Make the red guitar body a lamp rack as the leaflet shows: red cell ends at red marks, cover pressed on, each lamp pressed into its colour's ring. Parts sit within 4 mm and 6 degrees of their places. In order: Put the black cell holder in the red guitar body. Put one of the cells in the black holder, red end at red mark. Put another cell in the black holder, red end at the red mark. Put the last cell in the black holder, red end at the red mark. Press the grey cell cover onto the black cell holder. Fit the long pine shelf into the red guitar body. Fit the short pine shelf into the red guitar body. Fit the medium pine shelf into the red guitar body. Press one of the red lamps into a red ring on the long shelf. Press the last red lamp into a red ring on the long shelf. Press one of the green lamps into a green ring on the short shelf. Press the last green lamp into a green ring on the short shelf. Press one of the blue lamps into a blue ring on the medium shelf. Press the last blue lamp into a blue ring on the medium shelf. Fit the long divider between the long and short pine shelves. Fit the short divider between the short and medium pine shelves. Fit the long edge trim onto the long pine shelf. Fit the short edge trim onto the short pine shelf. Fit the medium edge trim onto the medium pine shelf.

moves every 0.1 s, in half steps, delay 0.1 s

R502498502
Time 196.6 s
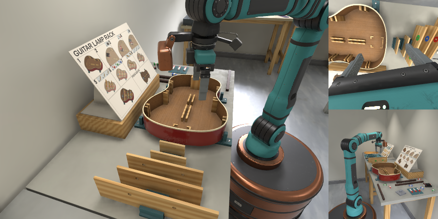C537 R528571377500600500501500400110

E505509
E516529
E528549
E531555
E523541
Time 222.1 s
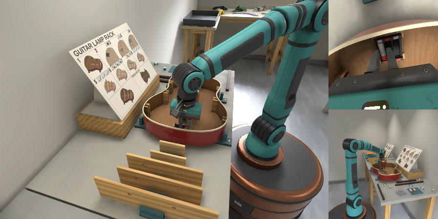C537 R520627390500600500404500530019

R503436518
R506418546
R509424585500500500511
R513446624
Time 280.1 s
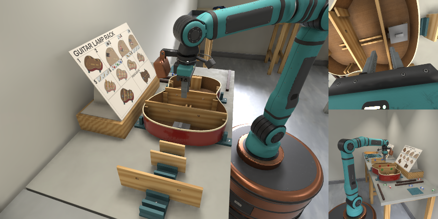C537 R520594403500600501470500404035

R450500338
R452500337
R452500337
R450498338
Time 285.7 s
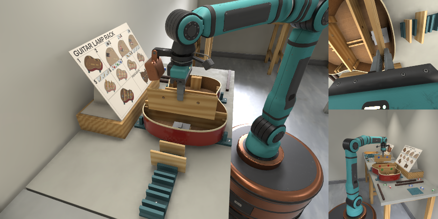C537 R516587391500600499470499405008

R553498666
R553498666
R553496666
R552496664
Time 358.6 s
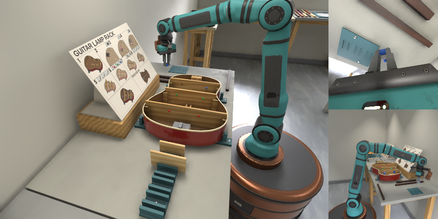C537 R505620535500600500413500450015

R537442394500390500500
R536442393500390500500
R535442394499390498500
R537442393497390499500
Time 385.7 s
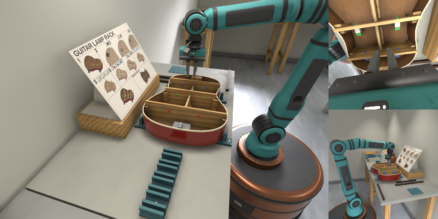C537 R531597453500600500401500517029

R435532639500414500500
R431538647502408500500
R431538651502408500500
R432538652502408501500
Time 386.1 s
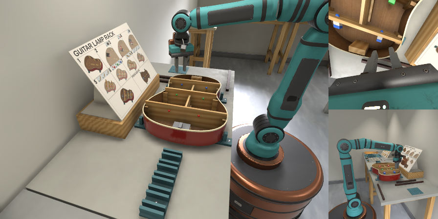C537 R520602475500600499405500468030

R431538651502408501500
R430538649502408501500
R432538647503408502500
R438542634503416503500
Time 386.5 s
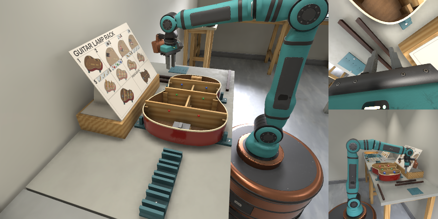C537 R508608500501600499435500424030

R450550610501430502500
R466558574501452502500
R480564539
R495556515
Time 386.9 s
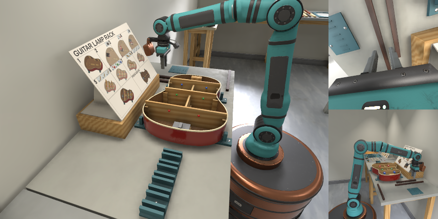C537 R499617518500600499468499405030

R501534502
hold
hold
hold
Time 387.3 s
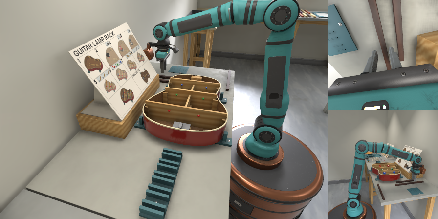C537 R499623519500600500470500405030

hold
hold
R501496497
R501496496
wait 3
R521510493
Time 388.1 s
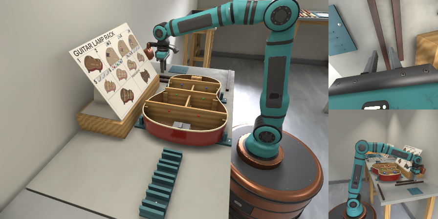C537 R499623519500600500470500405030

R540522487
R557534482
R557538480502498499500
R541540485
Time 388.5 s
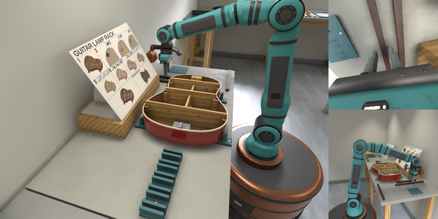C537 R505627517499600500470500405030

R522538491
R508526498
hold
hold
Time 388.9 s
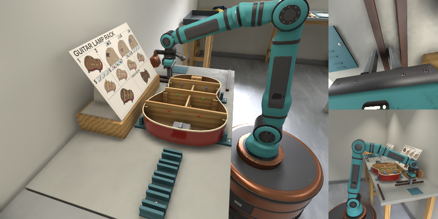C537 R509633516500600500471500404030

R501496498500500500479
hold
hold
hold
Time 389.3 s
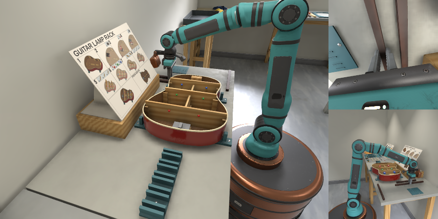C537 R509633516500600500471500404015

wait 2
R502472499
R505442496
R512402490
R524378482
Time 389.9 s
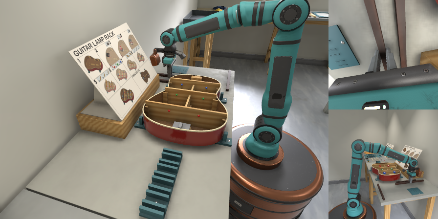C537 R509628516500600500471500404015

R541366471
R558364457
R575372439
R583380424498500501500
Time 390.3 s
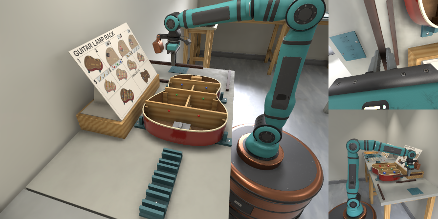C537 R516607511500600500471500404015

R580396400496500501500
R567414377492500502500
R541440354489500504500
R518462340485500505500
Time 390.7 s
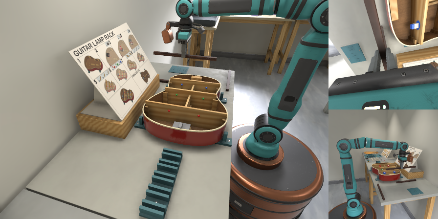C537 R528590494499600499471498404015

R498482331483500505500
R489492328481500506500
R484498325479500506500
R482498326479500506500
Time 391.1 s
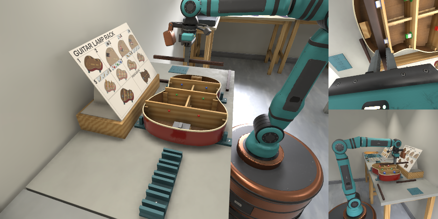C537 R528586462495599489471488405015

R482498326479500506500
R482498326481500506500
R482500326481500506500
R481502328481500506500
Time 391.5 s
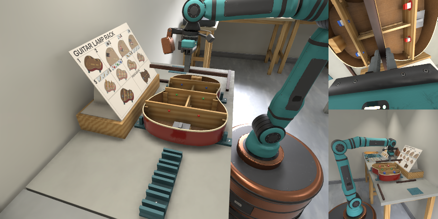C537 R525586437493598480471479407015

R482520338481500506500
R485540354481500506500
R490568390
R493584429491500505500
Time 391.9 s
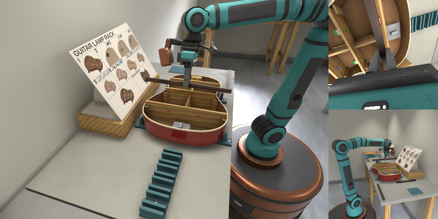C537 R522590411490595471472469409015

R498582465
R498566488
R501538498498500501500
hold
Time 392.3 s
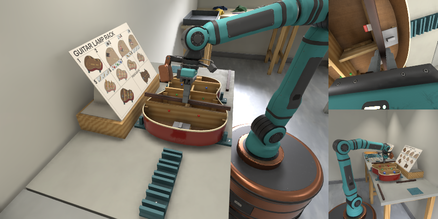C537 R521603404488594468473466410015

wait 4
R501498502
hold
hold
R502502501
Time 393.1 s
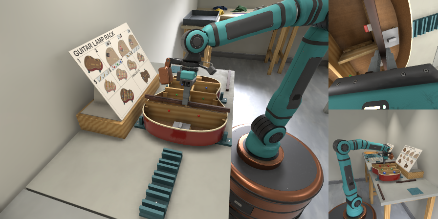C537 R521604405488594468473466410015

R502506501
R501508502
R501508502
R501506502
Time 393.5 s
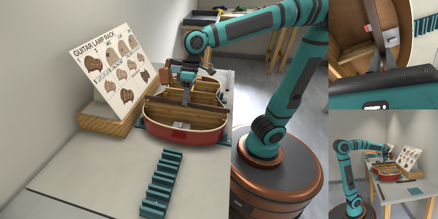C537 R521605405488594468473466410015

R501502502
R499498502
R495498504501500502500
R496498501500500500500
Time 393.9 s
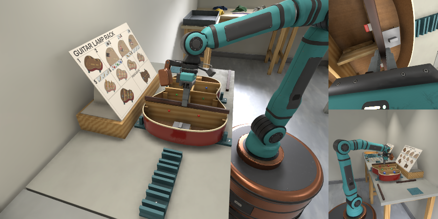C537 R521606405489594468473466410015

R498500501499500498500
R499500498
R501500496499500498500
R500500494507500496500
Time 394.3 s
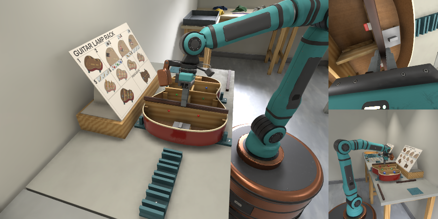C537 R520606405489594468473466410015

R500500494519500492500
R501500496533500490500
R501502497540500488500
R504504499540500488500
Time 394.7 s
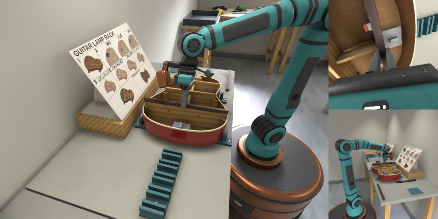C537 R520607404493597476471475408015

R504506501536500489500
R503508503527500492500
R503510503
R503508503506500498500
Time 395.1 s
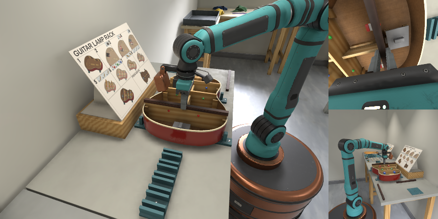C537 R520608404499600497470497405015

hold
hold
R503498501
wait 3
R503498501500500500510
hold
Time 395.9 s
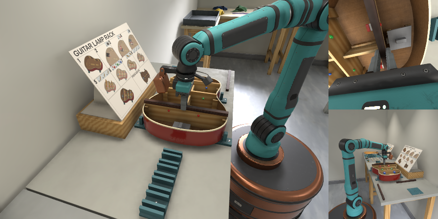C537 R520609404500600500470500405015

hold
hold
R500496500
R500478500
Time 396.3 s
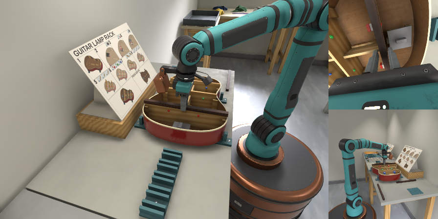C537 R520609404500600500470500405025

R501456502
R501446523
R497452551500500500505
R492466595
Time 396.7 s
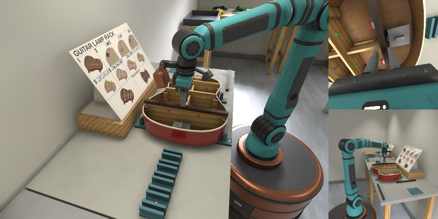C537 R520603406500600500470500405025

R484478631
R482484658
R482488671
R481488675
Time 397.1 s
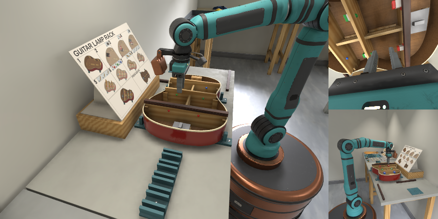C537 R517599427500600499470499405030

R482488677
R480488678
R480488678
R480486678
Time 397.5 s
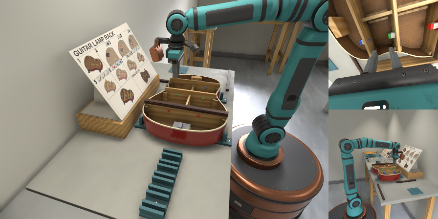C537 R514597456500600499470499405030

R482488677
R481492675
R481500669
R485530641
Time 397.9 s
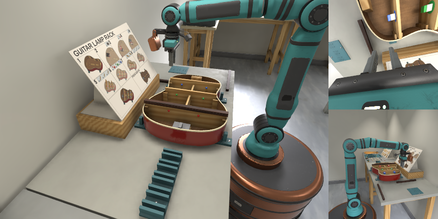C537 R510596486500600499470499405030

R490566604
R495600558
R498616526
R500614506503502501500
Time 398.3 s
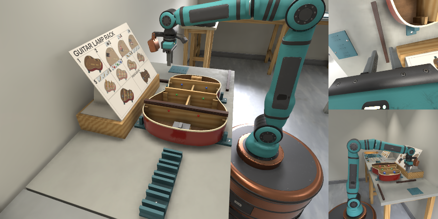C537 R508607503500600499470499405030

R502596499
R503562497
hold
R502508499
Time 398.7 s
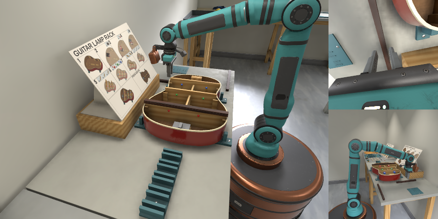C537 R508622503500600500469500405030

hold
hold
R501522497500498500500
R501546497
R501560497
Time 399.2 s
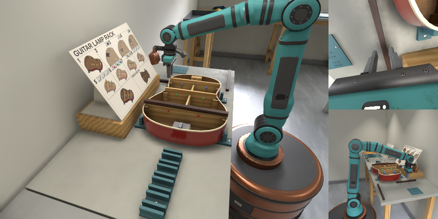C537 R508623503500600500469500405030

R502554499
R502532499
hold
R501502497
